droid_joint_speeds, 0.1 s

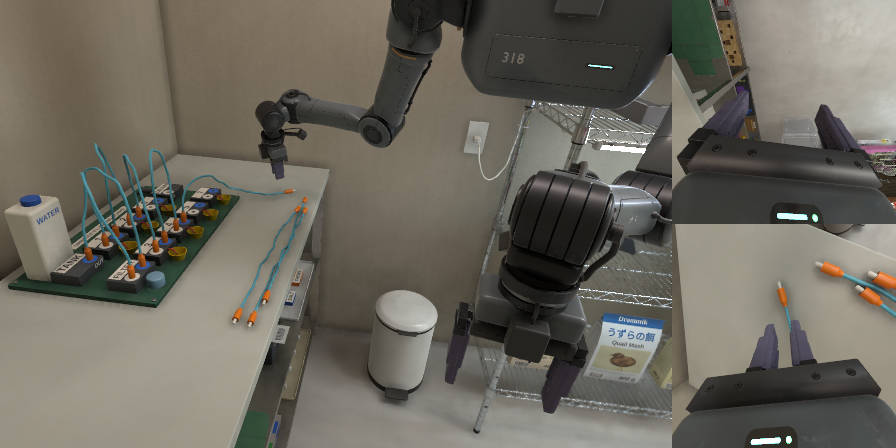R joints -28 9 104 78 -60 -83 2, -222 -667 91, -34 -5 -94, 68 68 -28, 21. L joints 32 -14 -32 74 20 -110 15, 535 -31 226, 0 0 -100, 0 100 0, 94. Torso joints 616. Base. Camera 905 -124 590, -84 -25 -48, -32 95 6

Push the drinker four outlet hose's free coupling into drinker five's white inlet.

[-0.36, 0.62, -0.30, -1.41, 0.18, -0.15, -0.51, 0.78, 0.01, 0.00, 0.00, -0.01, 0.00, 0.00, 0.00, 0.00, 0.000, 0.000, 0.000, 0.00]
